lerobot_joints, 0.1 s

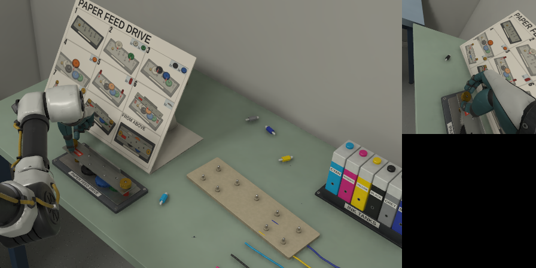R joints 24 19 71 12 -57 9, 569 -406 54, 2 -1 -100, 97 -23 2, 27, tips 15 25 125, 24 68 125, 6 68 125, -10 40 66, -22 39 59. Torso joints 444. Base. Camera -628 -332 1042, 74 -24 -63, -28 -96 5
{"j1.pos": 23.9, "j2.pos": 18.9, "j3.pos": 70.7, "j4.pos": 11.6, "j5.pos": -57.4, "j6.pos": 8.6, "grip.pos": 28, "thumb_x.pos": 14.9, "thumb_y.pos": 25.4, "thumb_z.pos": 124.6, "index_x.pos": 24.1, "index_y.pos": 67.8, "index_z.pos": 125.4, "middle_x.pos": 6.5, "middle_y.pos": 67.6, "middle_z.pos": 125.1, "ring_x.pos": -9.9, "ring_y.pos": 40.3, "ring_z.pos": 65.8, "little_x.pos": -21.7, "little_y.pos": 39.4, "little_z.pos": 59.4, "t1.pos": 444.2, "forward.pos": 0.0, "left.pos": 0.0, "turn_left.pos": 0.0}

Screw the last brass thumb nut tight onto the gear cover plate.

{"j1.pos": 24.0, "j2.pos": 19.8, "j3.pos": 70.6, "j4.pos": 14.9, "j5.pos": -57.3, "j6.pos": 5.2, "grip.pos": 28, "thumb_x.pos": 14.7, "thumb_y.pos": 24.9, "thumb_z.pos": 124.7, "index_x.pos": 24.1, "index_y.pos": 67.7, "index_z.pos": 125.5, "middle_x.pos": 6.5, "middle_y.pos": 67.5, "middle_z.pos": 125.1, "ring_x.pos": -9.9, "ring_y.pos": 40.3, "ring_z.pos": 65.8, "little_x.pos": -21.3, "little_y.pos": 39.5, "little_z.pos": 59.0, "t1.pos": 444.2, "forward.pos": -0.1, "left.pos": 0.2, "turn_left.pos": 0.0}
